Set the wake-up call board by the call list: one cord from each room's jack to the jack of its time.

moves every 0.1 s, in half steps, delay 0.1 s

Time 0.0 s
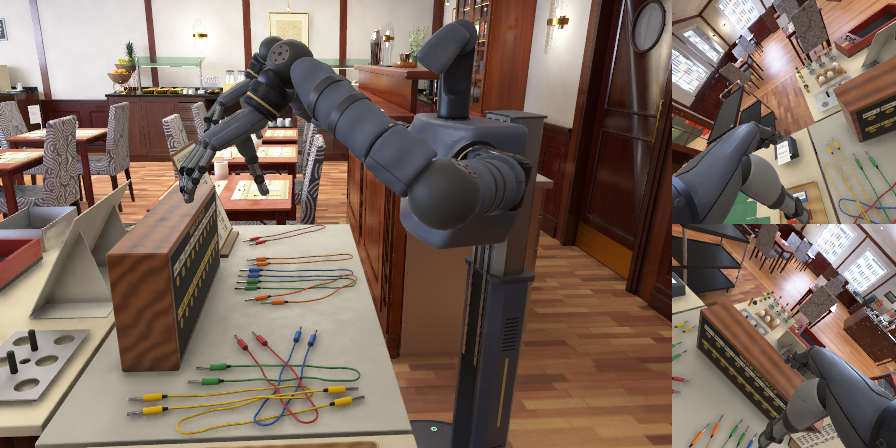C518 R442547557500600500404500472096t515488623i521606624m504606625r487607622l472604602e483537634 L461553445500600500596500529096t515512623i521394624m504394625r487393622l472396602e541544408

hold
Lm500502500
Li498500500m500519499r500511501l500502501
Li496500500m500544485r500542494l502524507
Li495500500m501556462r502564467l506554496
Lm502542456r503552448l507562468
Li498500500m502519468r502524453l504539454
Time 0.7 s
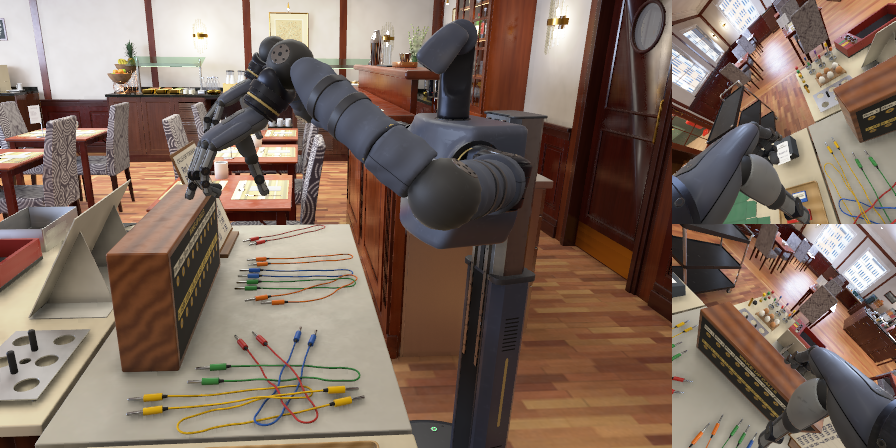C518 R442547557500600500404500472096t515488623i521606624m504606625r487607622l472604602e483537634 L461553445500600500596500529076t515512623i517395624m505447600r488449604l476436606e541544408

Ll502512462
Lm501501494r500500493
Lm500500495r500500498
Rm500498500 Lr500500498l500500498
Ri498500500m500481499r500489501l500498501
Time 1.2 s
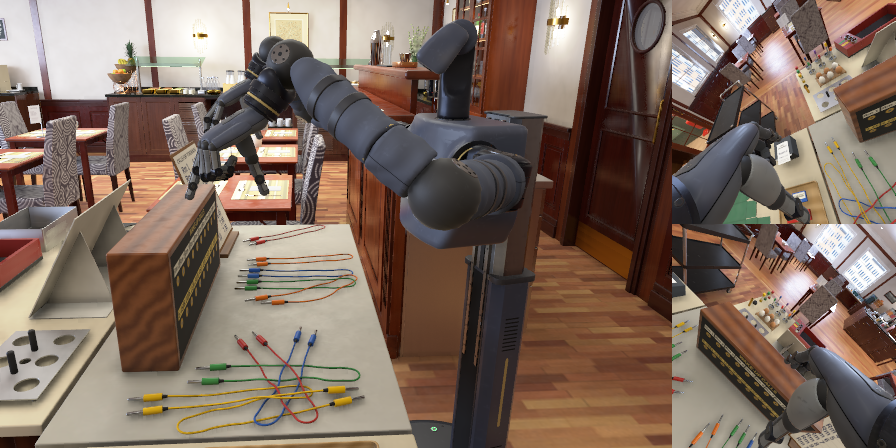C518 R442547557500600500404500472096t515488623i521606624m504606625r487607622l472604602e483537634 L461553445500600500596500528072t515512623i516395624m506457575r490460567l479461561e541544408

Ri496500500m500456485r500458494l502476507
Ri495500500m502444462r502436467l506446496
Rm502458456r503448447l507438468
Ri498500500m502481468r502475456l504461454
Rl502488462
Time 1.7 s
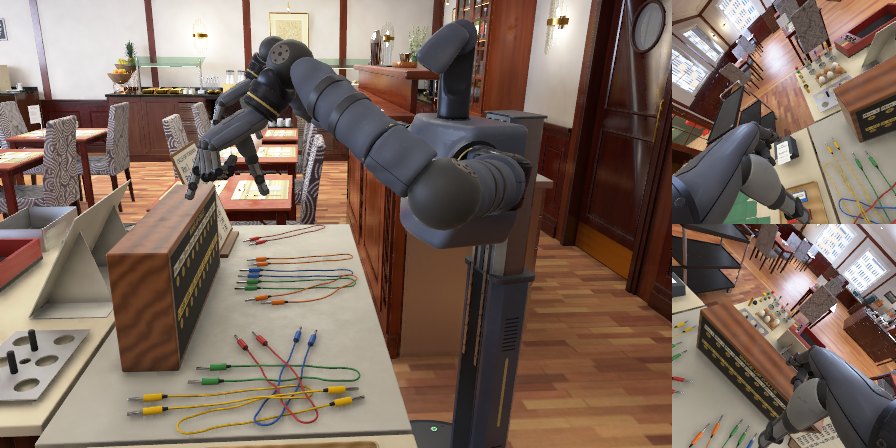C518 R442547557500600500404500472073t515488623i516605624m505548592r489543592l477551599e483537634 L461553445500600500596500528072t515512623i516395624m506456574r490460566l478461560e541544408

Rm500499493
Rm500500495r500501495l501501494
R500494500l500500498 L500494500
R500482500e500482500 L500482500e500482500
R500468500e500466500 L500468500e501466499
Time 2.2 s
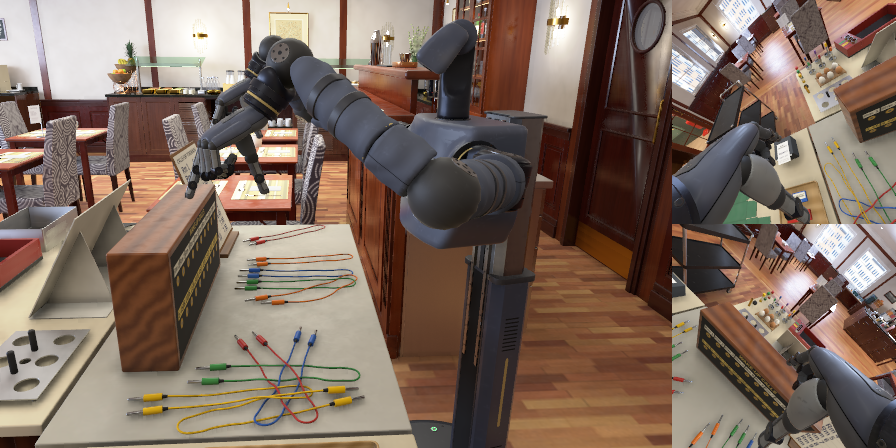C518 R442546557500600500404500472072t515488623i516605624m506544574r490540567l479539560e483536633 L461552445500600500596500528072t515512623i516395624m506456574r490460566l478461560e541544408

R501456501e500456500 L503454500e500456500
R503446500e500454497 L503448500e497454503
R501454499e500460497 L500456500e499460501
R500466500e499466499 L500464500e500466500
R499466501e499464501 L499464499e500464500
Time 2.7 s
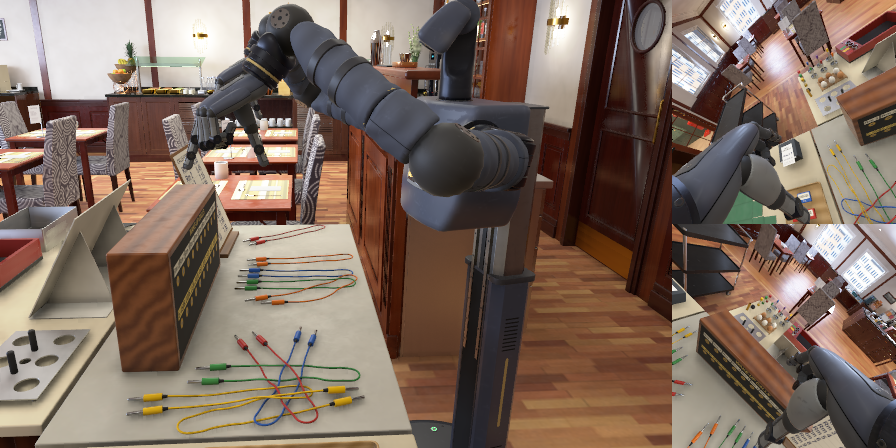C518 R443534557500600500404500472072t515488623i516605624m506544574r490540566l478539560e483525633 L461540445500600500596500528072t515512623i516395624m506456574r490460566l478461560e540533409

R500458500e500458500 L500458500e500458500
R500460500e500458500 L501460501e500458500
R500470500e501464504 L501470501e503464497
Le503482497
R500498500
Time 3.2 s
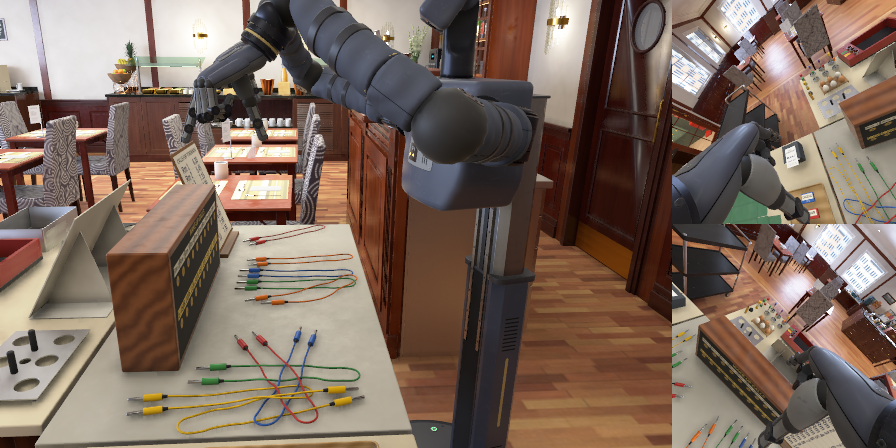C518 R442525557500600500404500471072t515488623i516605624m506544574r490540566l478539560e483515633 L461531445500600500596500529072t515512623i516395624m506457574r490460566l478461560e540522408

R500500500 L499500499
hold
hold
hold
B501500492
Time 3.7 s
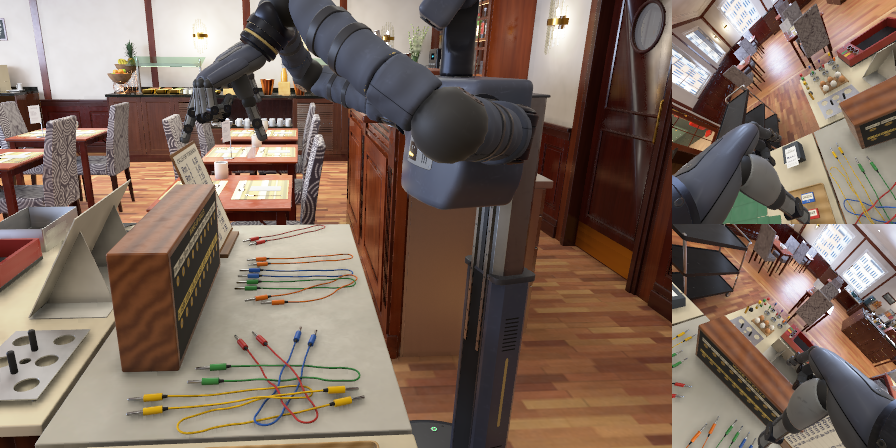C518 R442525557500600500404500472072t515488623i516605624m506544574r490540566l478539560e483514634 L461531444500600500596500529072t515512623i516395624m506457574r490460566l478461560e541522408

B502500476
L497500503 B504500459
R497502508 L496500507 B506500447
L496500510 B507500439
B506500436
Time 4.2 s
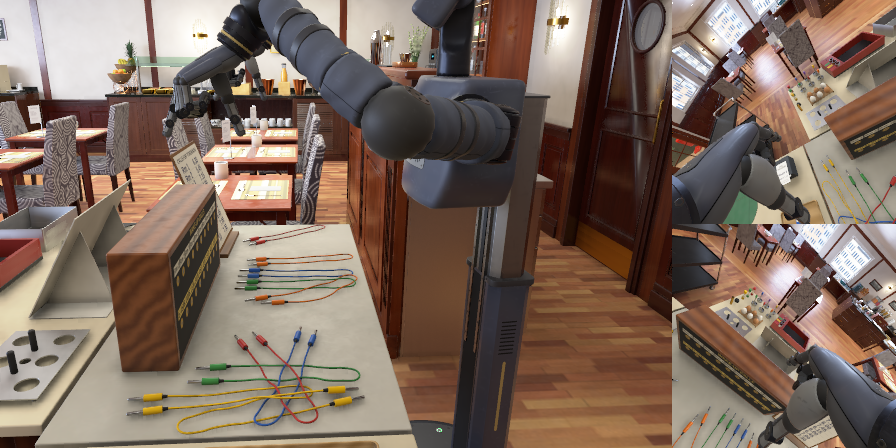C518 R444525575500600500401500485072t515488623i516605624m506544574r490540566l478539560e492514644 L447531461500600500599500515072t515512623i516395624m506457574r490460566l478461560e525522413

B506500439
B505500448
B504500462
R501498496 L501500496 B503500479
L502500493
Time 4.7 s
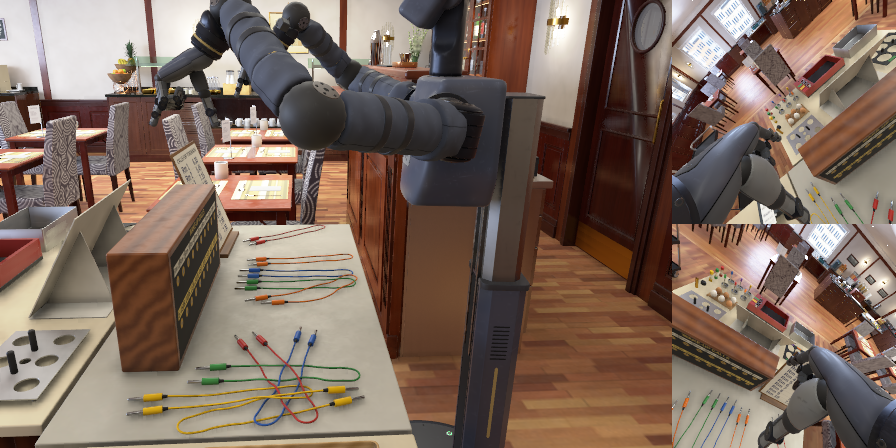C518 R451525601500600500400500504072t515488623i516605624m506544574r490540566l478539560e514514659 L432531489500600500600500496072t515512623i516395624m506457574r490460566l478461560e497522428

R499498493
hold
hold
hold
hold
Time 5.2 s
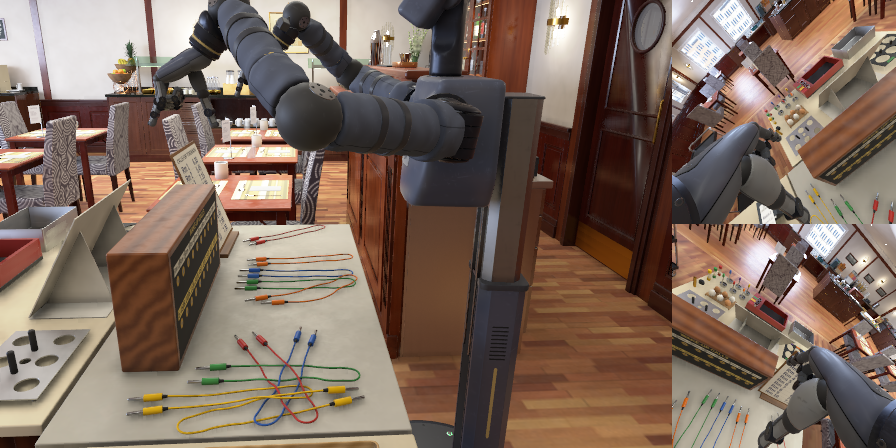C518 R451525600500600500400500504072t515488623i516605624m506544574r490540566l478539560e514514660 L432531488500600500600500496072t515512623i516395624m506457574r490460566l478461560e495522428

hold
hold
hold
hold
R501506499500506500500t500507501i499493501
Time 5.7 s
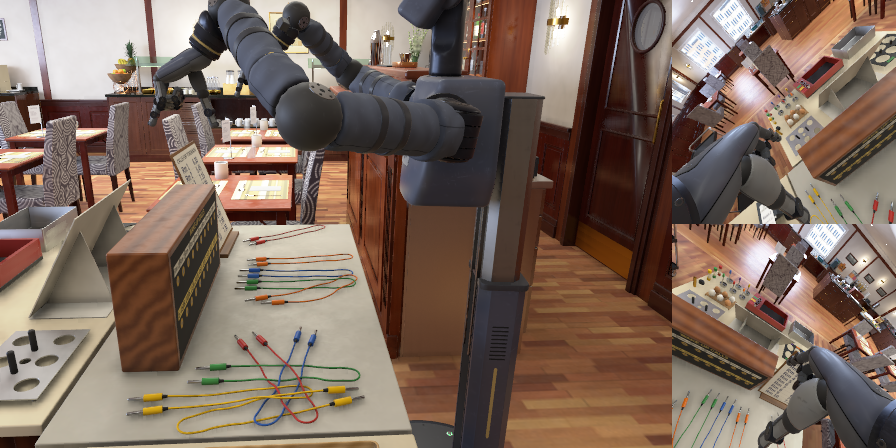C518 R451525600500600500400500504072t515488623i516605624m506544574r490540566l478539560e514514660 L432531488500600500600500496072t515512623i516395624m506457574r490460566l478461560e495522428

R507514496500514500500t500512501i500489501
R523532486499520493500t500513501i500488501
R539548476497522486500t500511498i500487493
R554560470496522482500t500511492i500486487
R563568464495524477500t501514483i501487483e497494497
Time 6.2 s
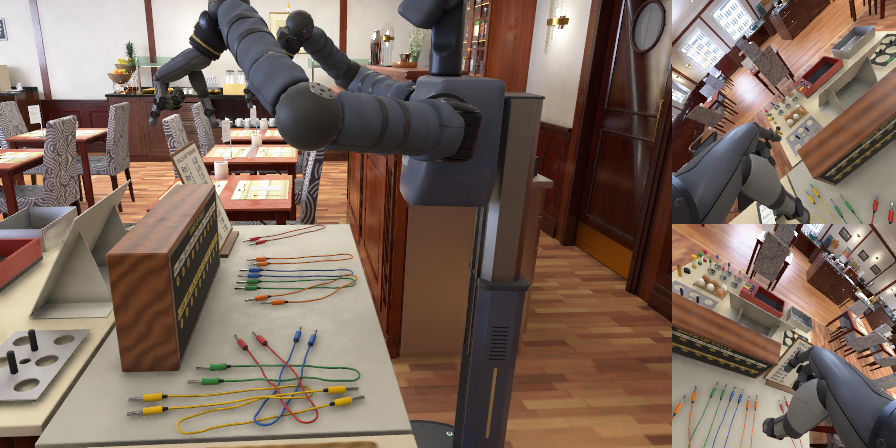C518 R457533597507600498402507520047t515504624i515587622m506544574r490540566l478539560e513515659 L432531488500600500600500496072t515512623i516395624m506457574r490460566l478461560e495522428

R561576463492526477500i501490489e496494496
R557580464490528479500t500510490i501490495e489510494
R547586462492530483500t500510496i501490499e479522490
R540590461492532486500t501510499i501494500e475526486
R533592459490534490500t501509499i501495500e472530483
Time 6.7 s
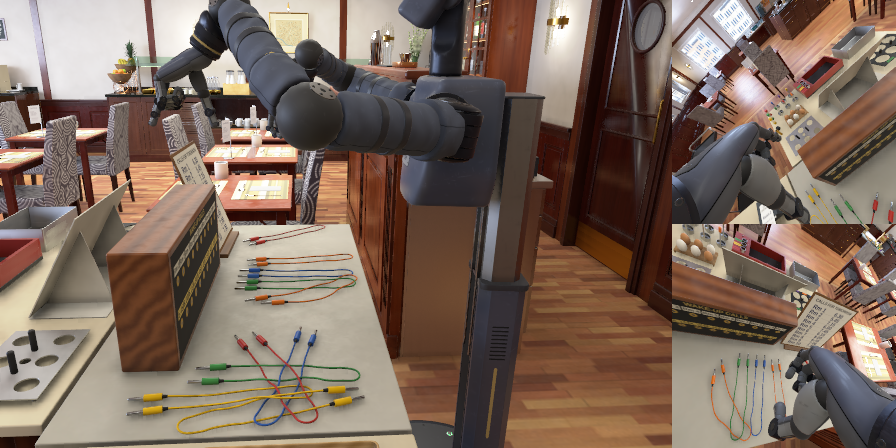C518 R474556586523596486414526544020t516521607i517569608m506544574r490540566l478539560e510517657 L432531488500600500600500496072t515512623i516395624m506457574r490460566l478461560e495522428

R526594461490536493500t500500499i501496498m500500499r500500499l501500499e471534481
R520594461493536496500t500496500i500497500m501500500l501500500
R516594462493536498500t500499500i500499500
R515596463494536500500t501503500m500500501
R512598463499536501500
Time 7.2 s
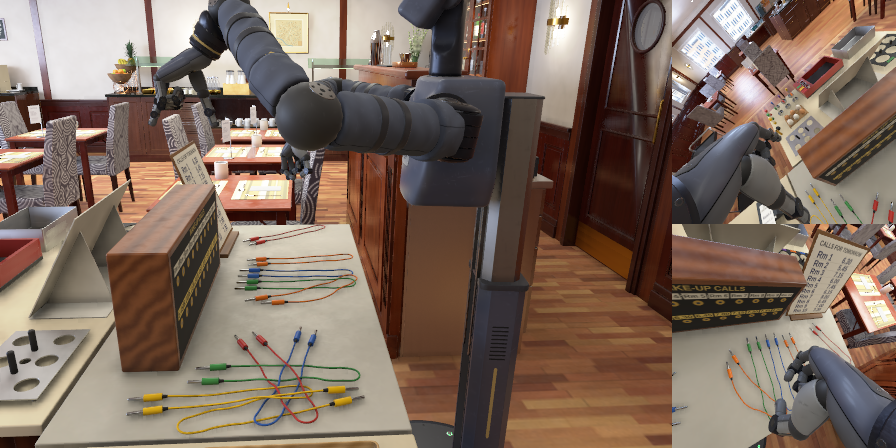C518 R480582574520594471435535568015t517524607i518565608m507543574r490540566l479539559e501527651 L432531488500600500600500496072t515512623i516395624m506457574r490460566l478461560e495522428

R510600465501534504500t500504498i500496498m499500500
R508600465506532506500t500509497i501490496m500500497r500500497l500500498
R506600466511528506500t500501500i500501500m500501500r500500501l500500501
R503602469517524506500m500500501r500500501l500500501e460544419
R500604472521522507500t500496502l500500501e462534409
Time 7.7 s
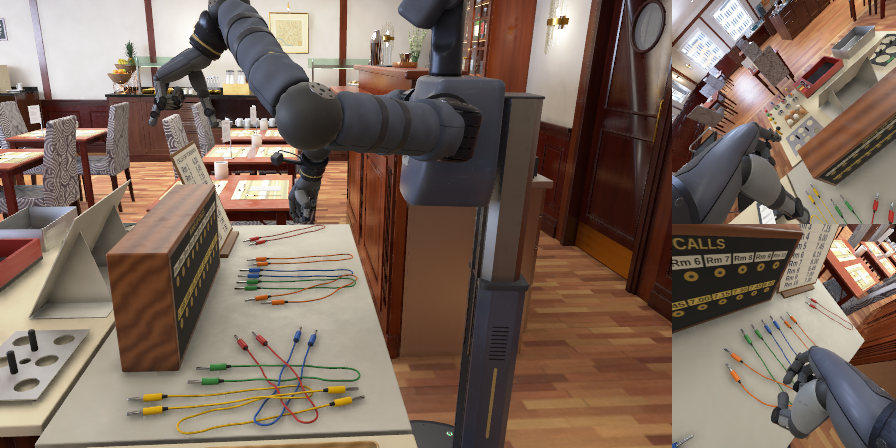C518 R482611565508596473457528586006t518531605i518561606m506544573r490540565l479539559e490544636 L432531488500600500600500496072t515512623i516395624m506457574r490460566l478461560e495522428

R496604473525522506500e465532398
R493602476525522503500e475538396
R493598479523520503500e490552409
R492590483518520502500
R492576489514520500500
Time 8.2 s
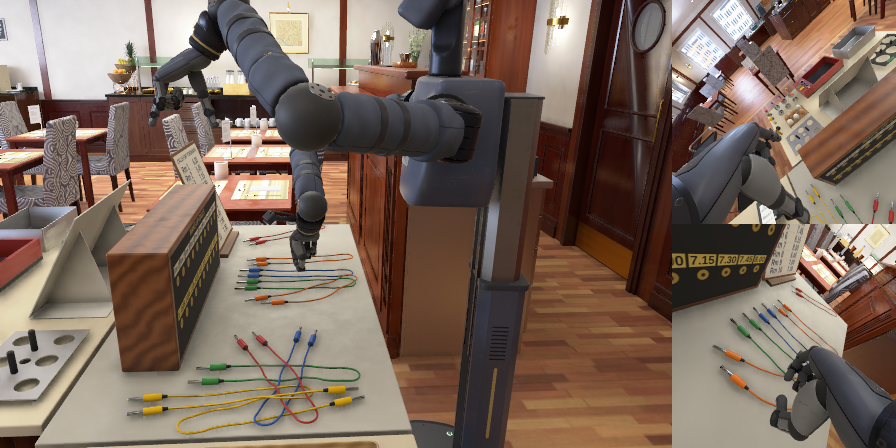C518 R480637559501600493473507596011t517528606i518566607m506543574r490540566l479539560e483555609 L432531488500600500600500496072t515512623i516395624m506457574r490460566l478461560e495522428

R490556493507516502500
R493540496503512500500
R496522499
R499506499500502500500
hold
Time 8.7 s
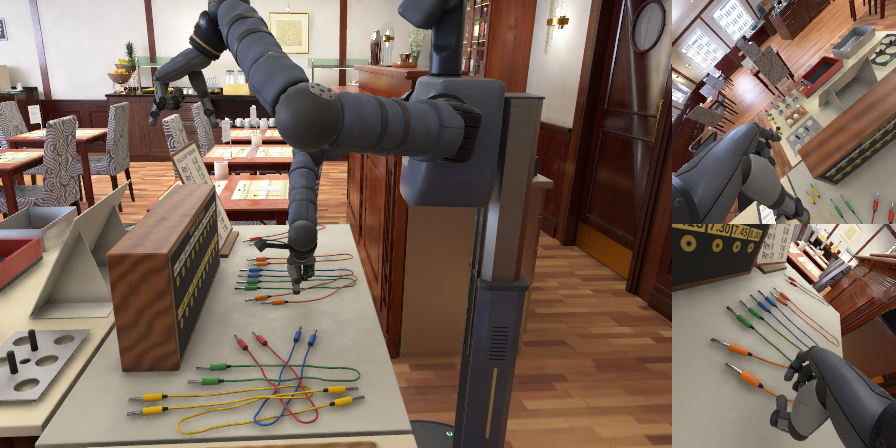C518 R478652557501600500486500599011t518528606i518566607m506543574r490540566l479539560e485565600 L432531488500600500600500496072t515512623i516395624m506457574r490460566l478461560e495522428

hold
R486502500
R473506498499500501500
R466510497
R465512495
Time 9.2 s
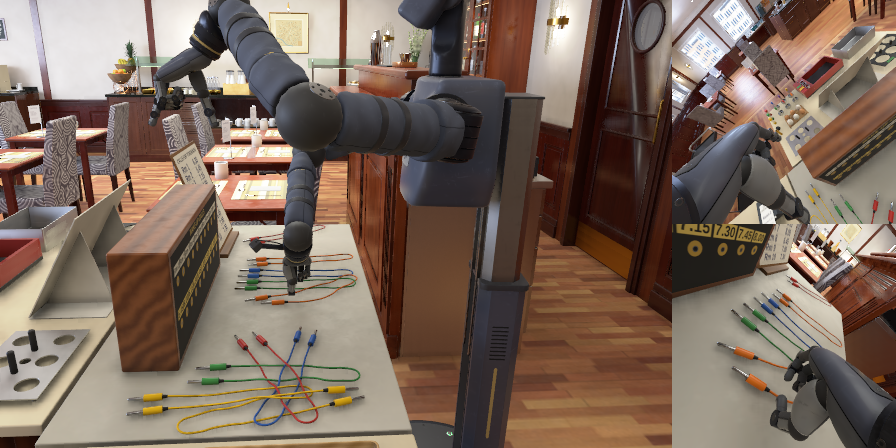C518 R475652557500600500487500599011t517528606i518566607m506543574r490540566l479539560e485565599 L432531488500600500600500496072t515512623i516395624m506457574r490460566l478461560e495522428

R472518497
R482524498
R492526500
R497524500
R500522500
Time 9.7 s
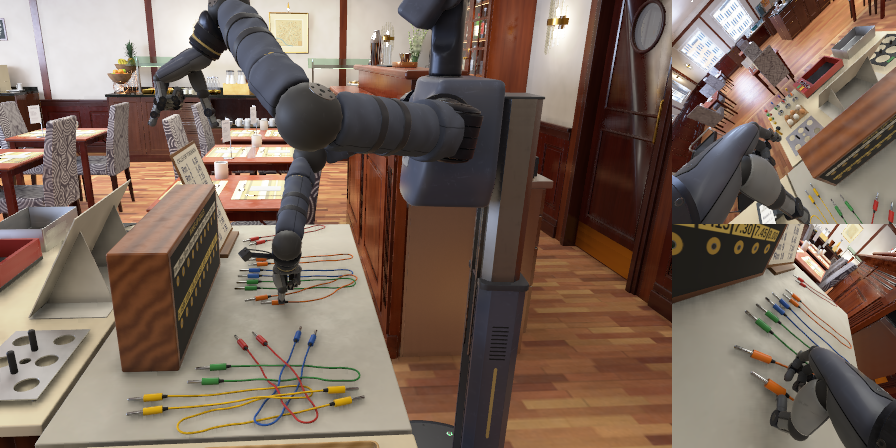C518 R468658556500600500487500599011t518528606i518566607m506543574r490540566l479539560e486567596 L432531488500600500600500496072t515512623i516395624m506457574r490460566l478461560e495522428

R500520500
R500514500
R500510500
hold
hold
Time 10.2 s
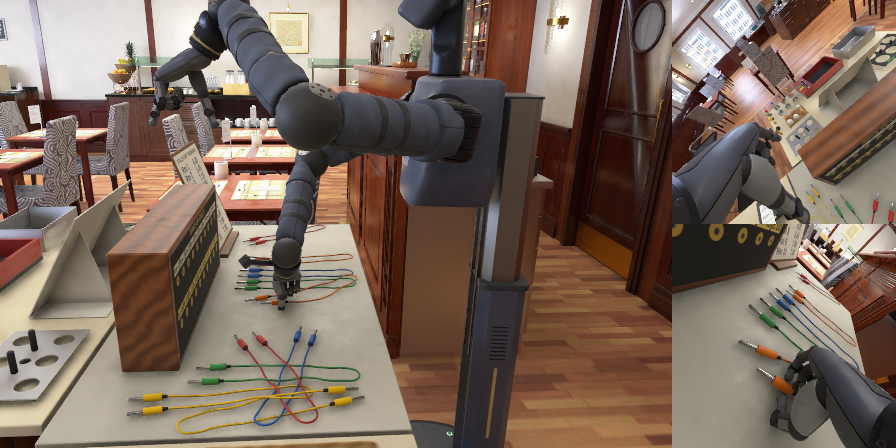C518 R468662556500600500487500599011t517528606i518566607m506543574r490540566l479539560e487570594 L432531488500600500600500496072t515512623i516395624m506457574r490460566l478461560e495522428

hold
Rt500505500i500496501
hold
Ri500496501
Ri500495500
Rt500501500
Rt500501500i501495500
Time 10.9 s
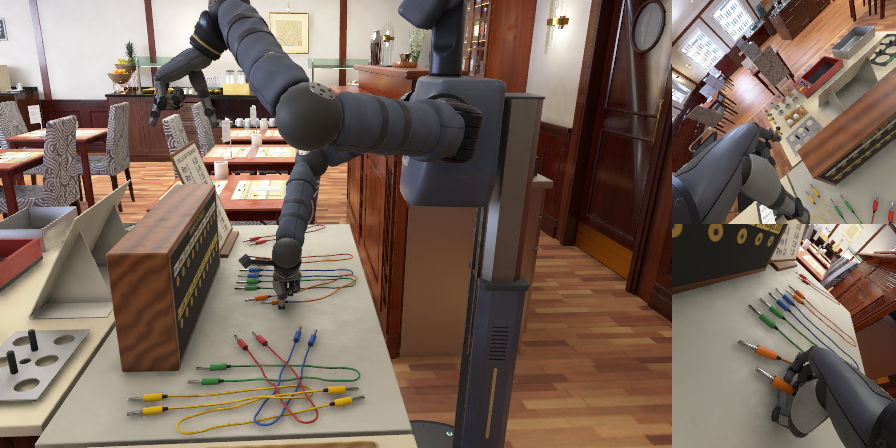C518 R468662556500600500487500599005t518533606i518562608m506543574r490540566l479539560e487570594 L432531488500600500600500496072t515512623i516395624m506457574r490460566l478461560e495522428

Rt500498500i500499500
Rt501505497i501494497m500500498r500500498l500500499
Rt501512493i502489493m500500497r500500497l501500497
Rt502517490i503485491m500500497
Rt502515492m500500497r500500497l501501497
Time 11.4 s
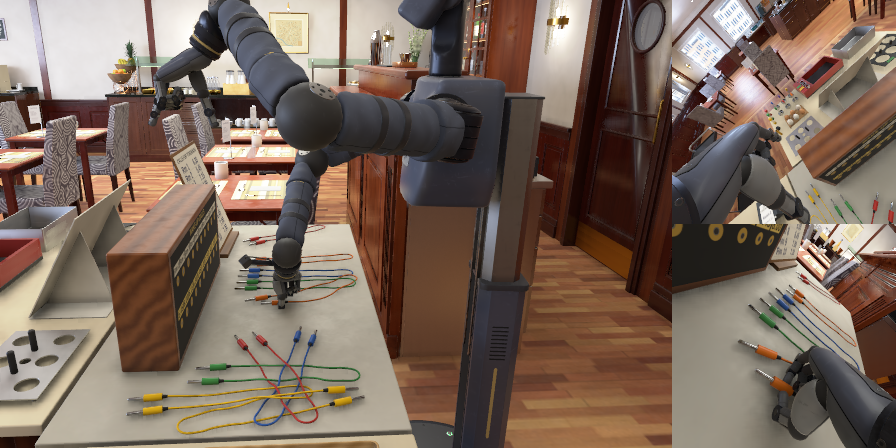C518 R468663556500600500487500599001t518534605i519558606m506543572r490540565l478539558e487570594 L432531488500600500600500496072t515512623i516395624m506457574r490460566l478461560e495522428

Rt502516492i503485492m500500497r500500497l501501497
Rm500500497
Rm500500497r500500497l500500498
Rm500500497l500500498
R501490501m500500497r500501497l500500498
